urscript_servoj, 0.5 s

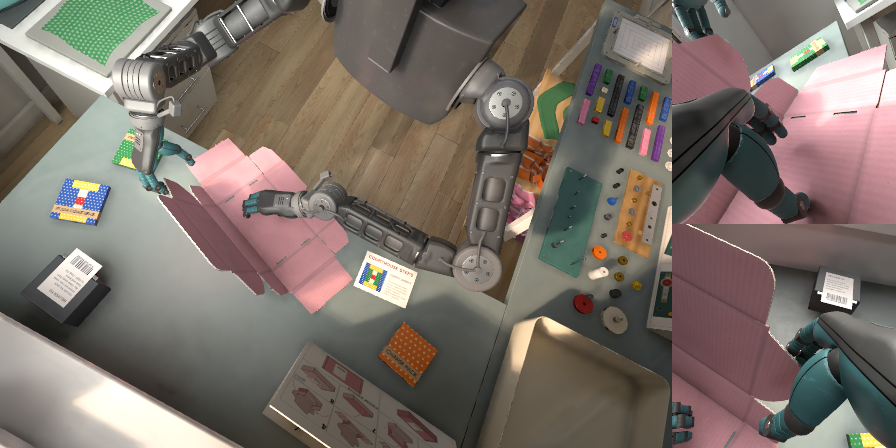R joints 28 35 -13 112 54 -97 38, 519 -219 963, -25 37 -90, 97 4 -25, 65, tips 15 7 125, 21 87 125, 4 87 125, -12 87 122. L joints 53 36 -90 116 22 -37 42, 409 -64 808, 14 -24 -96, -52 81 -28, 68, tips 16 -7 123, 21 -89 125, 4 -90 125, -12 -90 122. Torso joints 399. Base. Camera 686 235 1814, -34 -12 -93, -62 77 13
servoj([0.4901, 0.6102, -0.2267, 1.9484, 0.9360, -1.6866, 0.6599]) # right
rq_move(82) # right
set_thumb([0.015, 0.007, 0.125]) # right
set_index([0.021, 0.087, 0.125]) # right
set_middle([0.004, 0.087, 0.125]) # right
set_ring([-0.012, 0.087, 0.122]) # right
servoj([0.9265, 0.6351, -1.5741, 2.0194, 0.3775, -0.6523, 0.7315]) # left
rq_move(75) # left
set_thumb([0.016, -0.007, 0.123]) # left
set_index([0.021, -0.089, 0.125]) # left
set_middle([0.004, -0.090, 0.125]) # left
set_ring([-0.012, -0.090, 0.122]) # left
set_torso([0.399])
set_base([0.000, 0.000, 0.0000])

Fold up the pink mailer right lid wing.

servoj([0.3116, 0.6410, -0.0774, 2.1188, 1.0424, -1.6356, 0.6772]) # right
rq_move(86) # right
set_thumb([0.015, 0.008, 0.125]) # right
set_index([0.021, 0.084, 0.126]) # right
set_ring([-0.012, 0.086, 0.122]) # right
servoj([0.9064, 0.6463, -1.5761, 2.0007, 0.3426, -0.6211, 0.7266]) # left
rq_move(49) # left
set_thumb([0.005, 0.004, 0.121]) # left
set_base([0.000, 0.000, 0.0001])
